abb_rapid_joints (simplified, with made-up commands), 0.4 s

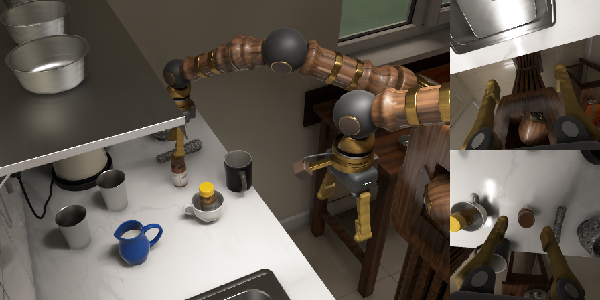R joints 122 20 -42 63 37 -58 -50, 507 -589 152, 13 -1 -99, -13 -99 0, 62. L joints 155 -7 51 93 -17 -65 57, 360 -56 308, 0 1 -100, 0 -100 -1, 100. Torso joints 483. Camera 763 413 924, -29 -73 -62, -91 40 -5
T_ROB_R: MoveAbsJ [121.7,20.4,-42.5,63.0,36.8,-58.1,-50.0], v10, fine, tool0;
T_ROB_R: g_MoveTo 61.6;
T_ROB_L: MoveAbsJ [154.9,-7.4,50.7,93.4,-17.3,-65.3,56.7], v10, fine, tool0;
T_ROB_L: g_MoveTo 100.0;
Set_torso [482.6];

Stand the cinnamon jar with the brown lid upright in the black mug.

T_ROB_R: MoveAbsJ [120.6,21.4,-41.9,62.0,37.1,-57.2,-50.1], v30, fine, tool0;
T_ROB_L: MoveAbsJ [154.9,-7.5,50.7,93.3,-17.3,-65.4,56.7], v10, fine, tool0;
